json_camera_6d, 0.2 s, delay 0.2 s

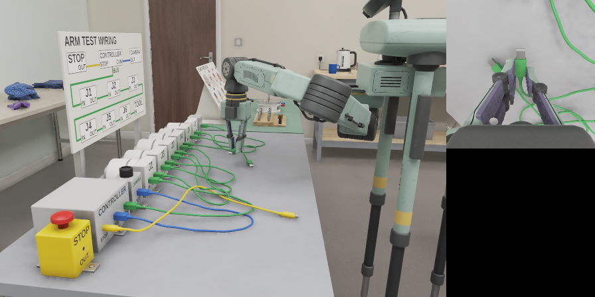R 40 -6 1221, 0 96 28, -89 -12 43, 15. Base. Camera 398, 0 -96 -28
{"arm": {"position": [0.040, -0.006, 1.221], "rotation": [-0.450, 0.249, -0.857, -0.893, -0.125, 0.433], "gripper": 0.015}, "base": [0.000, 0.000, 0.000]}

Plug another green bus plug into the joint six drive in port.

{"arm": {"position": [0.039, -0.035, 1.237], "rotation": [-0.864, 0.139, -0.484, -0.503, -0.241, 0.830], "gripper": 0.000}, "base": [0.000, 0.000, 0.000]}
